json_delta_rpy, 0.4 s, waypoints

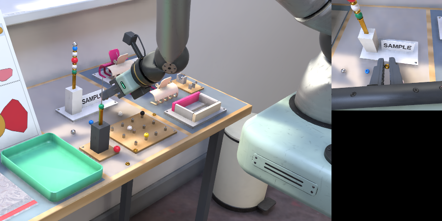R 535 150 67, 73 14 -67, 20 -98 0, 9. Camera -262 952 647, 53 -70 -48, -75 -65 11

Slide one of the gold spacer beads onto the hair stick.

{"arm": {"position": {"x": -64.8, "y": 74.6, "z": 121.0}, "rotation": {"roll": 0.3, "pitch": 0.4, "yaw": 27.9}, "grip": 0.07}}
